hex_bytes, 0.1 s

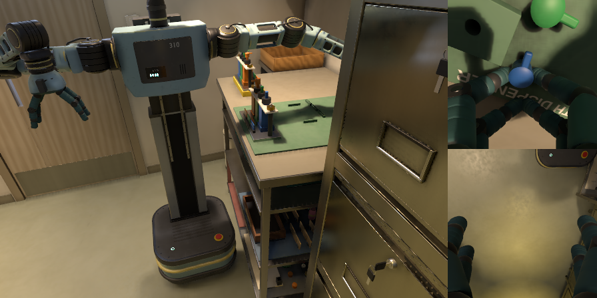R -487 309 723, 0 100 0, 97 0 26, 112, tips 19 -66 131, 19 66 131, -19 66 131, -19 -66 131. L 547 514 1093, 9 99 6, -54 -1 84, 15, tips 18 14 130, 19 -17 131, -19 -5 127, -19 6 127. Base. Camera 1402, -3 52 85, 100 6 0

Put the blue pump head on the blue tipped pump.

8008008008008008000008008008008008008008008008008008008007FC8007DA800800800FF58007F07FE8008117F18008127EE8007EE7FC800800800
